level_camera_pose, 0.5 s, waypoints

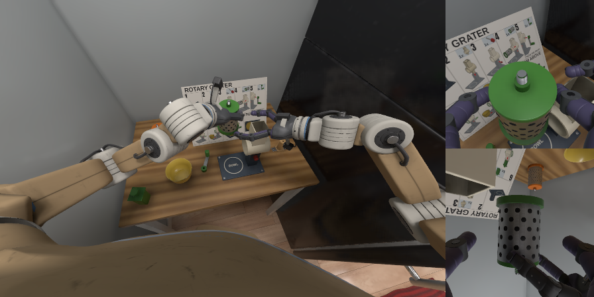R 78 344 344, -77 39 51, -55 0 -83, 95, tips 0 -56 146, 0 56 147. L 14 320 381, 36 52 77, 91 0 -42, 61, tips 0 42 146, 0 -35 146. Base. Camera 659, 0 82 58, 100 0 0
R520586336423539551445500417095t500500500i500500500 L503580345536552577591500458061t500500500i500500500 B500500500

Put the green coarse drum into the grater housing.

R506593345424540551445501417095 L503580345536552577591500458046t500472494i500538487
